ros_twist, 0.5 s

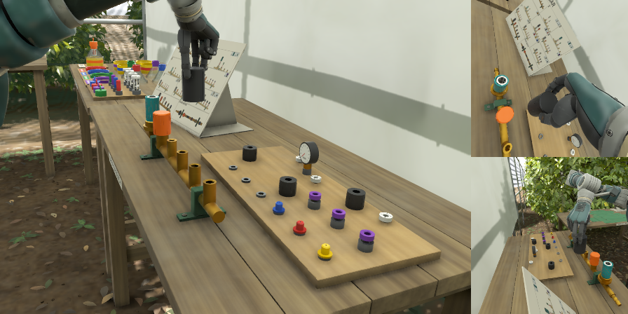R 497 78 221, 0 -1 -100, 74 67 -1, 45, tips 15 15 124, 24 75 126, 6 75 125, -10 42 56, -22 42 51. Base. Camera 94 -815 369, 48 81 -34, 87 -49 4

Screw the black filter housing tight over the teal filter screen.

twist: {linear: {x: -0.106, y: 0.164, z: 0.018}, angular: {x: 0.00, y: -0.01, z: 0.56}}
gripper: {position: 0.031}
thumb: {thumb_x: 0.000, thumb_y: 0.000, thumb_z: 0.000}
index: {index_x: 0.000, index_y: 0.000, index_z: 0.000}
middle: {middle_x: 0.000, middle_y: 0.000, middle_z: 0.000}
ring: {ring_x: 0.000, ring_y: 0.000, ring_z: 0.000}
little: {little_x: 0.000, little_y: 0.000, little_z: 0.000}
cmd_vel: {linear: {x: 0.000, y: 0.000}, angular: {z: 0.000}}
